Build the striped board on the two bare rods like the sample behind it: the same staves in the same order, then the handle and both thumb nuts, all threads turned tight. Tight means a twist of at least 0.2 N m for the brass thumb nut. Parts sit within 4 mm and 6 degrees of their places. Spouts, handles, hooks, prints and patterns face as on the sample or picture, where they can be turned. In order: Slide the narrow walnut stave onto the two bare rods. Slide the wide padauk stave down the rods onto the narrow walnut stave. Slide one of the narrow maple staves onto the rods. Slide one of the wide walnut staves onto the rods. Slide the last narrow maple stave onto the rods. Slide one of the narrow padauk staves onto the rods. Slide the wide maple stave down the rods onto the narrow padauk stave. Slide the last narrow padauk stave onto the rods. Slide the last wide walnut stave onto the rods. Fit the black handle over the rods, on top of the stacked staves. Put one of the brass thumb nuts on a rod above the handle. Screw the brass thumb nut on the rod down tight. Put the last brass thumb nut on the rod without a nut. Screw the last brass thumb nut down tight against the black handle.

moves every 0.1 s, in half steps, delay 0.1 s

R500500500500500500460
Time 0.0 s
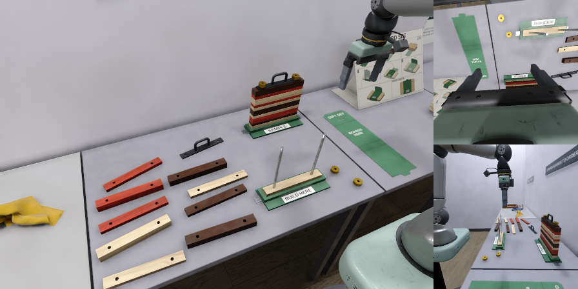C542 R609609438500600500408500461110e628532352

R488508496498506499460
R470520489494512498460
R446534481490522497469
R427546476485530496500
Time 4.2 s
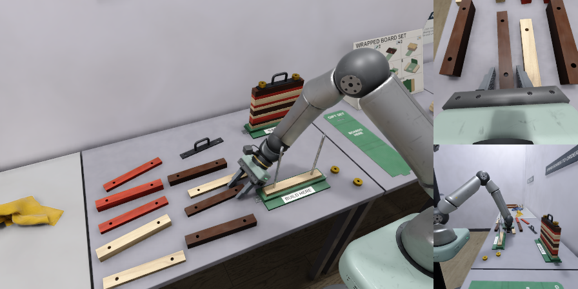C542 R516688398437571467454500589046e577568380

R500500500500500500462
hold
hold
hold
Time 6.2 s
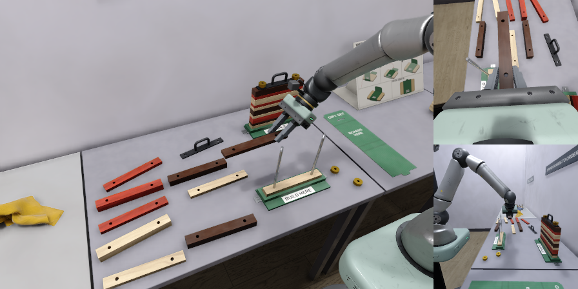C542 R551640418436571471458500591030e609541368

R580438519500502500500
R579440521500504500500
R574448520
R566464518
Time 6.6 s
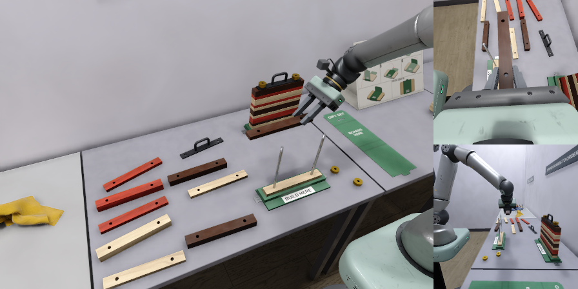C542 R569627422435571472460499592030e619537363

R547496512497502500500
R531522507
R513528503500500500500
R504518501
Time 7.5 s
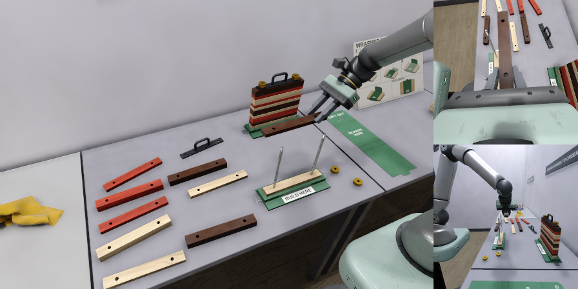C542 R576630424435571472461500592030e619537366

R512502466
R519502451
R522506448
R519510458
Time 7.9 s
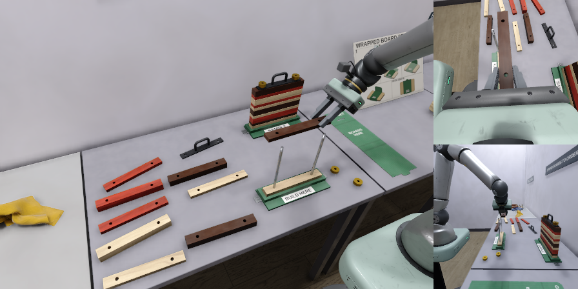C542 R579631416435571472461500592030e624534359

R510510475
R504508488
hold
hold
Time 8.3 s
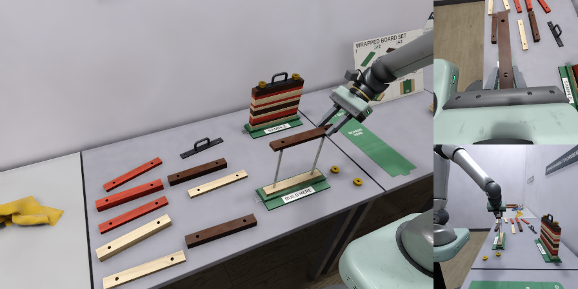C542 R582633411435571472461500592030e626534357

hold
hold
R499500502503500500500
R499504502
R500506500503500500500
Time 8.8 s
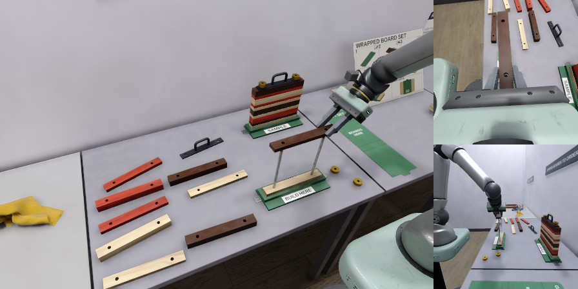C542 R581633411436572473461499592030e626534357

R500508500506500499500
R500508497
R500510497503500500500
R500510500
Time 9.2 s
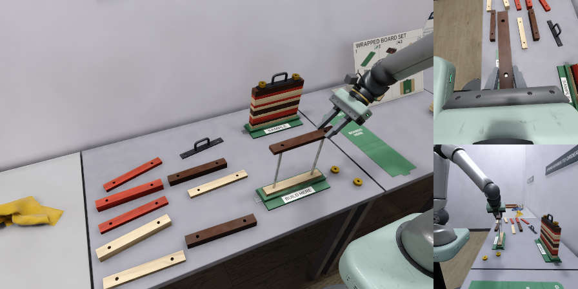C542 R581635411436573475461496592030e626534357

R500510500
R500510500
R500510500
R500510500
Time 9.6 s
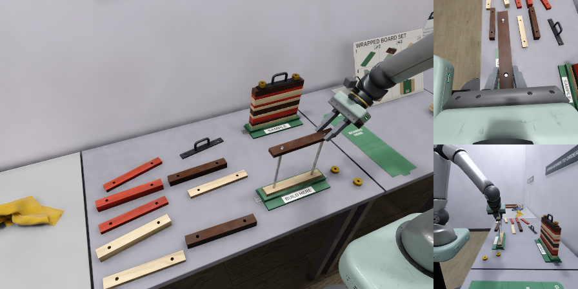C542 R581637411436573475460496592030e625534358

R500508500
hold
hold
hold
R500520500497500497500
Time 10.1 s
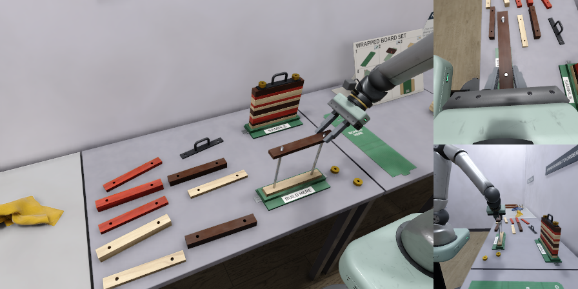C542 R581638411436573475460496592030e624534359

R500542500493500496500
R500556500
R500562500499500502500e461524548
R502564501
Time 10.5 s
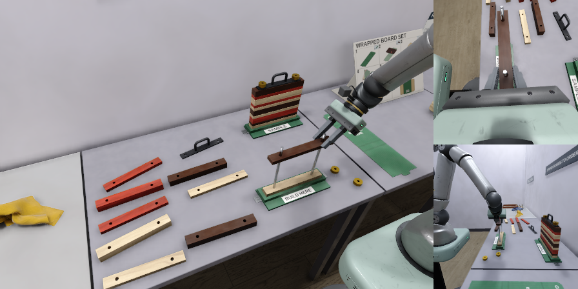C542 R581646411437573473460500592030e620537365

R500564503499500502500
R502562501
R500564500
R500564500499500502500
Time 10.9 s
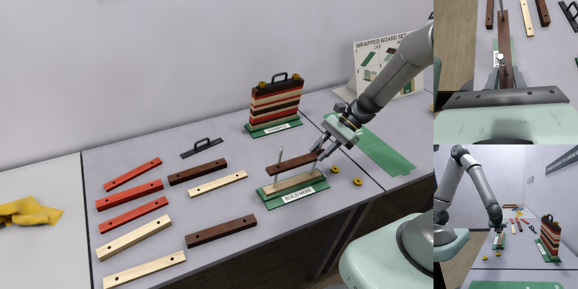C542 R581662411436572472460500592030e611545379

R502562501
R502560501
R500554500
R500538500
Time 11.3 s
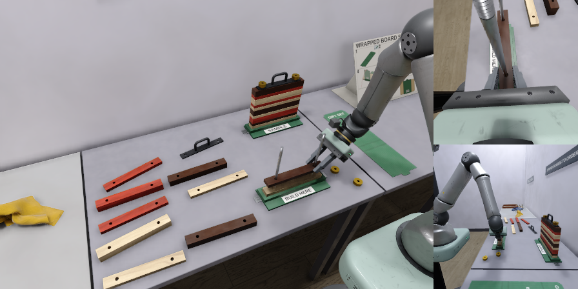C542 R582674411436571472460500592030e607552388

R502520501
R500508500500500503500
hold
R500500500500500500500
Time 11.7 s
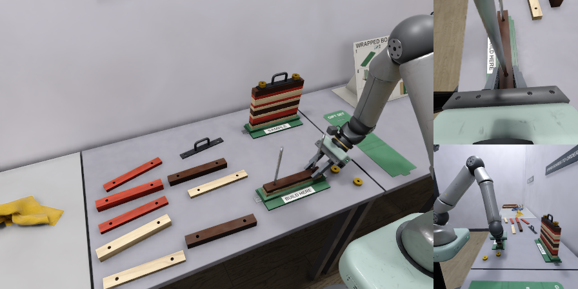C542 R582680411435571472461500592030e606556393

hold
R500500500500500500516
hold
hold
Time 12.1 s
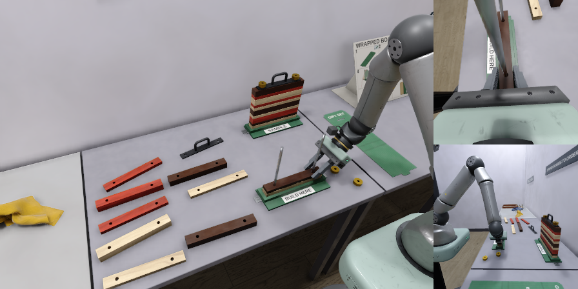C542 R582680411435571472461500592045e606556392

hold
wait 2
R500486500
R503468503
R513450506499498502500e513472469
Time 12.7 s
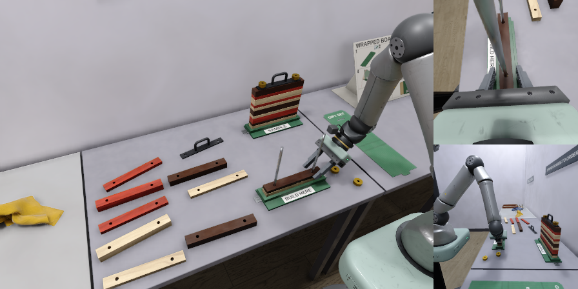C542 R582678412435571472461500592046e606555392

R526444509499496502500
R547460518499494502500
R566484523497492503500
R565504515497488503500
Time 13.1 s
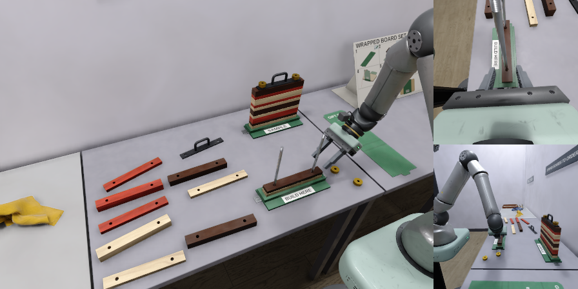C542 R592668415435570469457500590046e612551389

R554510497499484504500
R529502467500482503500
R507488438500480500500
R485474418500480497500
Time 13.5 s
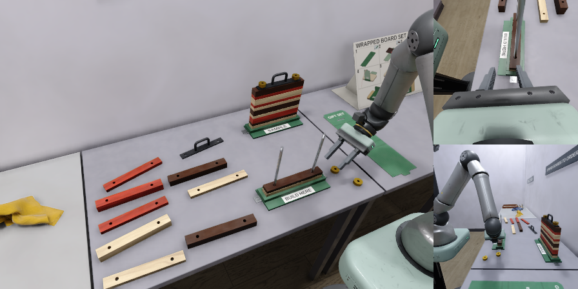C542 R599669411438568461447500585046e614552392

R468468409500480497500
R457468408501482498500
R447470413501484498500
R437474422503488497500
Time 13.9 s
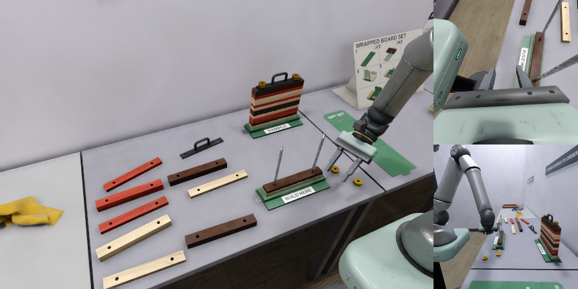C542 R590661389446570453434500575046e615541373

R428478431503492497500
R419482439503494497500
R412486446503496497500
R407490452503500497500
